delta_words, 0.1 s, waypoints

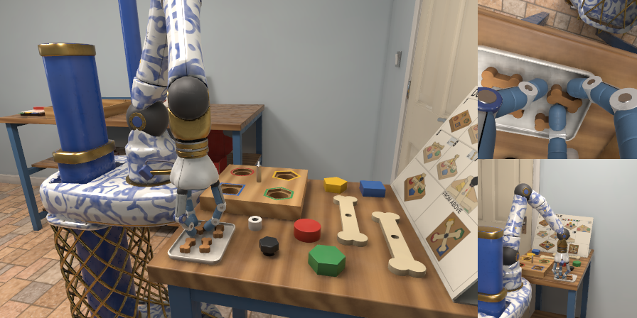R -90 314 545, 0 100 0, 48 0 88, 23, tips 0 -19 146, 17 10 146, -17 10 146. Base. Camera 336, -1 31 95, 100 2 0

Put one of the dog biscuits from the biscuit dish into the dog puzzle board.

R right 0 tipaway 0 close 10t500505500i496498500m504498500 B500500500
